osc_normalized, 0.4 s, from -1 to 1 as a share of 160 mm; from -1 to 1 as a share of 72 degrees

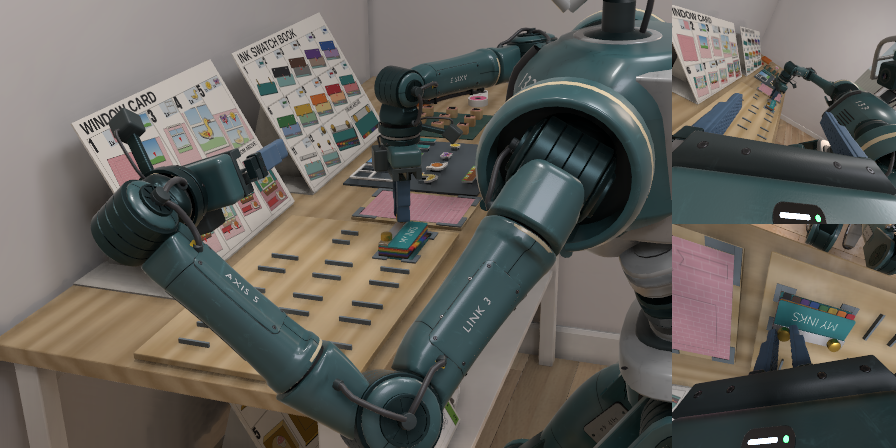R 383 -222 56, 0 0 -100, -49 87 0, 17. L 390 317 311, 8 -99 -7, -94 -10 33, 110. Base. Camera -123 1216 652, 37 -85 -37, -92 -38 -5

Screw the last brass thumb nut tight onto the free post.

[-0.003, 0.003, -0.012, 0.000, -0.001, -0.153, 0.85, 0.000, 0.000, 0.000, 0.000, 0.000, 0.000, -1.00, 0.000, 0.000, 0.000]
